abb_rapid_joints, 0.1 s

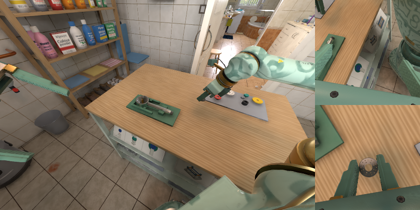R joints 84 96 -67 130 -118 81 -3, 441 -392 107, 40 11 -91, 28 -96 1, 30. L joints 83 43 -37 117 -86 106 -95, 385 99 280, -30 -75 -60, -70 59 -40, 110. Torso joints 218. Base. Camera 193 -36 433, 63 -31 -71, -44 -90 0
T_ROB_R: MoveAbsJ [84.1,95.9,-67.2,130.0,-117.7,80.6,-3.4], vmax, fine, tool0;
T_ROB_R: g_MoveTo 30.3;
T_ROB_L: MoveAbsJ [83.4,43.5,-37.1,116.6,-85.9,105.8,-94.9], vmax, fine, tool0;
T_ROB_L: g_MoveTo 110.0;
Set_torso [217.9];
Set_base [0.0,0.0,0.0];

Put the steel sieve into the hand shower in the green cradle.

T_ROB_R: MoveAbsJ [84.3,84.0,-64.7,127.9,-124.0,87.2,0.1], vmax, fine, tool0;
T_ROB_R: g_MoveTo 24.7;
T_ROB_L: MoveAbsJ [83.4,43.5,-37.0,116.6,-85.8,105.8,-95.0], vmax, fine, tool0;
Set_base [0.1,0.1,0.0];
